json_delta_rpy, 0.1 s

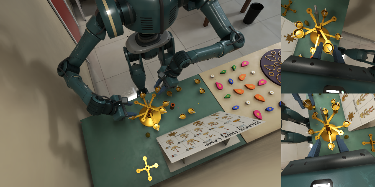R 405 -267 212, 0 60 -80, 100 0 1, 50. L 351 -104 202, 4 -55 -84, -100 -6 0, 32. Base. Camera 691 -263 913, -45 8 -89, 36 93 -9

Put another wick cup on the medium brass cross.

{"left": {"position": {"x": 0.1, "y": 0.0, "z": -0.5}, "grip": 0.00}}
